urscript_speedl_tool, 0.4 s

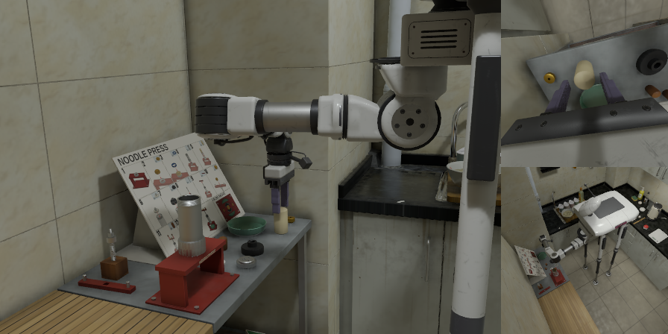R 69 420 1306, 0 100 0, -41 0 -91, 55. Base. Camera 501, -1 23 97, 100 4 0

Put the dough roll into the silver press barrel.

speedl(in_tool([-0.001, 0.001, 0.022, 0.00, 0.00, 0.00]), a=5)
rq_move(179)
set_base([0.000, 0.000, 0.000])
